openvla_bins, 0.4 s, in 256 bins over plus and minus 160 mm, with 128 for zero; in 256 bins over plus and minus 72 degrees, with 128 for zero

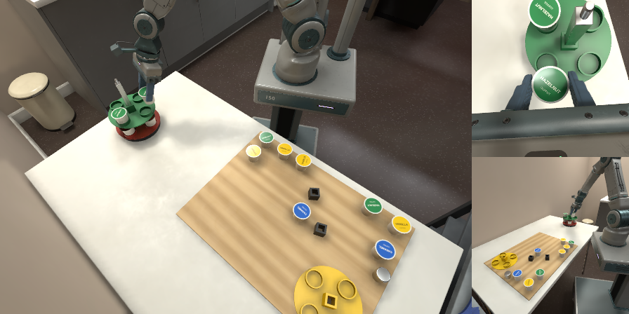R -300 -214 845, -28 69 67, -56 -69 47, 49. Base. Camera 743, -3 -54 -84

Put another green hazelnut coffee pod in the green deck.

89 104 150 128 128 129 107 128 128 128
